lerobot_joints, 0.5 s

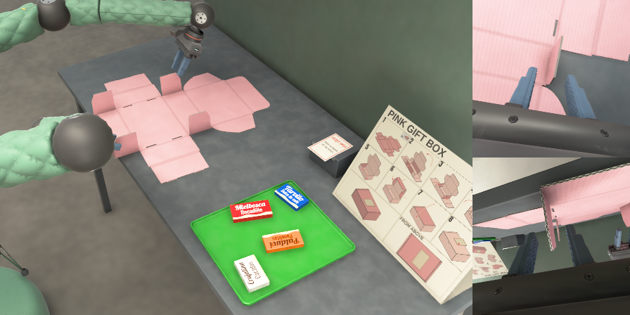R joints 116 33 -128 141 -154 84 -57, 641 -89 66, 87 1 -50, -1 100 0, 40. L joints 96 18 -99 49 114 -113 33, 953 164 96, -50 0 -87, 0 100 0, 40. Torso joints 503. Base. Camera 438 -1348 1077, 33 67 -66, 90 -45 -1
{"right_j1.pos": 115.6, "right_j2.pos": 33.4, "right_j3.pos": -128.4, "right_j4.pos": 141.2, "right_j5.pos": -153.9, "right_j6.pos": 83.9, "right_j7.pos": -57.5, "right_grip.pos": 37, "left_j1.pos": 95.7, "left_j2.pos": 18.5, "left_j3.pos": -99.2, "left_j4.pos": 48.6, "left_j5.pos": 114.2, "left_j6.pos": -113.2, "left_j7.pos": 32.7, "left_grip.pos": 37, "t1.pos": 503.4, "forward.pos": 0.0, "left.pos": 0.0, "turn_left.pos": 0.0}

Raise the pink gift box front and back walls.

{"right_j1.pos": 115.3, "right_j2.pos": 33.3, "right_j3.pos": -128.4, "right_j4.pos": 140.9, "right_j5.pos": -154.0, "right_j6.pos": 83.7, "right_j7.pos": -57.5, "right_grip.pos": 37, "left_j1.pos": 95.5, "left_j2.pos": 18.2, "left_j3.pos": -99.3, "left_j4.pos": 48.0, "left_j5.pos": 114.0, "left_j6.pos": -113.1, "left_j7.pos": 32.3, "left_grip.pos": 37, "t1.pos": 503.3, "forward.pos": 0.0, "left.pos": 0.0, "turn_left.pos": 0.0}
